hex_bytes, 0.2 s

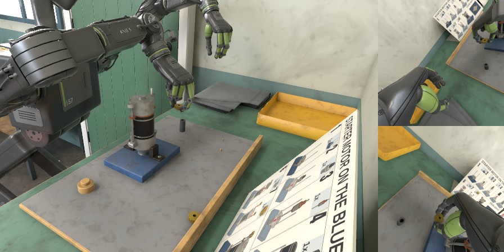R -15 288 694, -1 100 0, 85 0 -52, 18, tips 15 30 124, 24 62 125, 6 64 125, -10 42 56, -22 42 51. L 100 188 945, 0 100 0, -56 0 83, 33, tips 15 -23 125, 24 -70 125, 6 -71 125, -10 -40 66, -22 -39 59. Base. Camera 427, 2 46 89, 100 -5 0

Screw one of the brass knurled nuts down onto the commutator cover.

74C7BB643810811658F81800800800800800800800800800800800800800800800800800800800800800A9D800800800800800800800800800800800800800800800800800800
